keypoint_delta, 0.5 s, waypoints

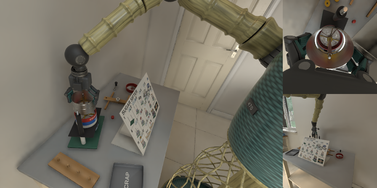R -218 480 518, 0 100 0, 100 0 3, 106. Base. Camera 720, 8 61 79, 99 -14 0

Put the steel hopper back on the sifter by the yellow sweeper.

R501531498508500499489500499 B500500500
